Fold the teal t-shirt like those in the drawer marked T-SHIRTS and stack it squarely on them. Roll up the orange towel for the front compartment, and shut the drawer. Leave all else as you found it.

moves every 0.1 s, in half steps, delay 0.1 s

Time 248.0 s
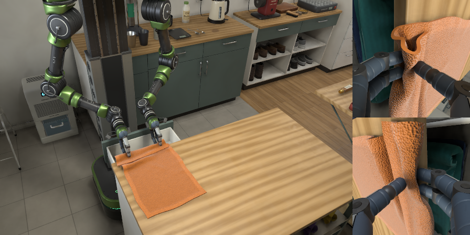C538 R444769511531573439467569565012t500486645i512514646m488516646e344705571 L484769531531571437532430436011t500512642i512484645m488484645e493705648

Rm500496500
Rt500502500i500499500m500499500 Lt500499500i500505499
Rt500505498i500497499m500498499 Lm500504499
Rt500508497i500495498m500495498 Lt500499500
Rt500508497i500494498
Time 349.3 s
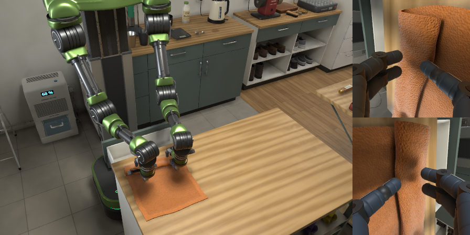C538 R463762480469572562467431565028t500477645i512522646m488522646e418709522 L499762497469573561532569435026t500522645i512479646m488479646e491708558

R514458473470500485500 L514458473470500485500
R515460470470500485500t500495500i500506500m500506500 L515458470470500485500t500506500i500493500m500493500
R516464463470500485500i500504500 L517462466470500485500
R516474459472500485500 L522472462472500485500t500503500
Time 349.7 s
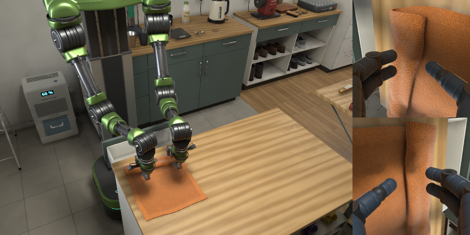C538 R466756475476584548462446575039t500471645i512528647m488528646e416712525 L502756491476585548538553424039t500528645i512472646m488473646e490711562

R518482451472500485500 L524482458472500485500i500499500
R518488442473500486500t500499500 L531490453473500486500
R520492434473500486500 L534492450473500486500
R520494430473500486500 L537492445473500486500
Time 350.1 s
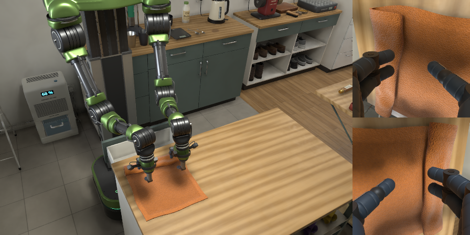C538 R469753466483593534458462583043t500470645i512529647m488530646e415712525 L507753484483593533541537417043t500530645i512470646m488470646e490712563

R521496428472500485500 L538494443472500485500
R522496430472500485500 L536496442472500485500
R522496435473500486500 L535496444473500486500
R522498439479500489500 L533498445479500489500
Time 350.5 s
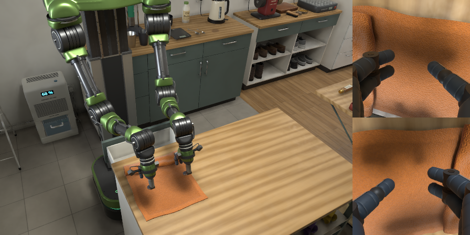C538 R473753453490598519456479587043t500469645i512529647m488530646e415711523 L513753473491598518544521413043t500530645i512470646m488470646e491711562

R524504445484500492500 L531502444484500492500
R525512447488500494500 L528510445488500494500
R525518452489500495500 L528518445489500495500
R524522454489500495500 L527524447489500495500
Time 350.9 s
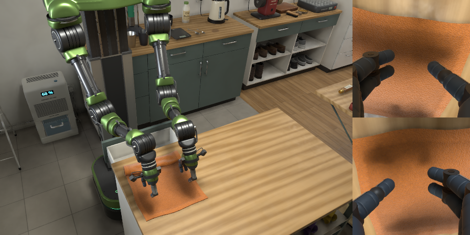C538 R478754443495599510455489589043t500469645i512529647m488530646e417709520 L519754464495599509544511411043t500530645i512470646m488470646e492708558

R522528457489500495500 L526526448489500495500
R521532459489500495500 L526532450489500495500
R519532463489500495500 L525532452489500495500
R513522475 L516524468
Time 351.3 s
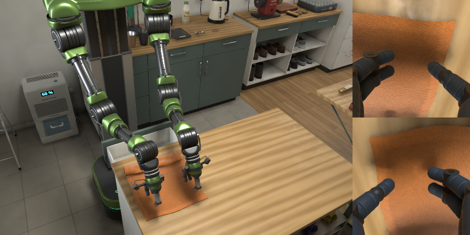C538 R481759435498600504455495589043t500469645i512529647m488530646e419705516 L523759454498600504545505411043t500530645i512470646m488470646e494703553

R506512488
L500502496
hold
hold
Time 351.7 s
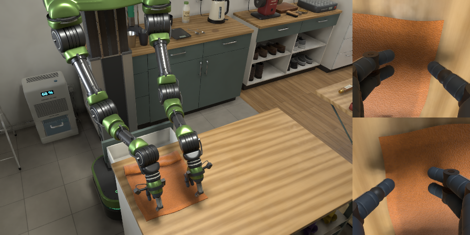C538 R483762432499600502455498589043t500469645i512529647m488530646e420703515 L525761451499600502545502411043t500530645i512470646m488470646e495700550

hold
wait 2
R498496504
hold
hold
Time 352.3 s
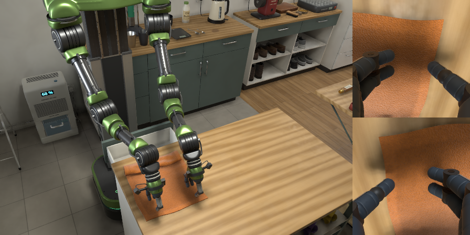C538 R483762433499600502455498589043t500469645i512529647m488530646e420703515 L525761451499600502545502411043t500530645i512470646m488470646e495700549

hold
hold
R500512500 L502510501
R501524498t500501500i500499500 L500524500
R501532498m500499500 L500532500m500501500
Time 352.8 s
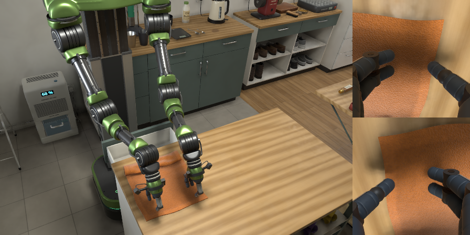C538 R483762433499600502455498589043t500469645i512529647m488530646e420703515 L525762451499600502545502411043t500530645i512470646m488470646e495700549

R501530498 L500530500
R501526498 L500526500
R501522498 L500520500
R500516500 L500514500t500496500i500503500m500502500
